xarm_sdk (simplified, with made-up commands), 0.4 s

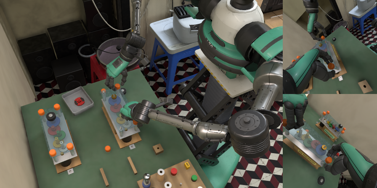R 424 -165 144, 0 0 -100, 99 15 0, 27, tips 15 26 124, 24 68 126, 6 68 126, -10 41 64, -22 40 58. L 426 39 143, -1 1 -100, -6 100 1, 28, tips 15 -25 124, 24 -68 125, 6 -68 125, -10 -41 65, -22 -40 59. Base. Camera 664 627 1085, -26 -58 -77, -91 41 0
right.set_servo_cartesian([424.1, -165.5, 143.9, -179.9, -0.1, 98.6])
right.set_gripper_position(238)
right.move_thumb(14.8, 25.9, 124.3)
right.move_index(23.9, 67.7, 125.6)
right.move_middle(5.8, 67.9, 125.6)
right.move_ring(-10.2, 41.0, 64.1)
right.move_little(-22.1, 39.9, 58.1)
left.set_servo_cartesian([425.7, 39.1, 143.0, 179.2, -0.3, -176.5])
left.set_gripper_position(247)
left.move_thumb(15.1, -25.3, 124.1)
left.move_index(23.7, -68.4, 125.5)
left.move_middle(5.8, -68.0, 125.4)
left.move_ring(-9.9, -41.3, 65.0)
left.move_little(-21.7, -39.6, 59.1)
base.move(0.0, 0.0, 0.0)

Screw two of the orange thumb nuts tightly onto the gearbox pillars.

right.set_servo_cartesian([424.4, -166.2, 143.4, -180.4, -0.4, 125.4])
right.set_gripper_position(237)
right.move_thumb(14.9, 25.6, 124.3)
right.move_middle(5.8, 68.0, 125.6)
right.move_ring(-10.2, 40.0, 65.7)
right.move_little(-20.9, 38.9, 59.5)
left.set_servo_cartesian([424.5, 39.8, 142.2, 179.3, -0.1, -150.0])
left.set_gripper_position(251)
left.move_thumb(15.3, -25.1, 124.1)
left.move_index(23.6, -68.9, 125.5)
left.move_ring(-9.9, -40.3, 65.5)
left.move_little(-21.4, -39.6, 58.6)
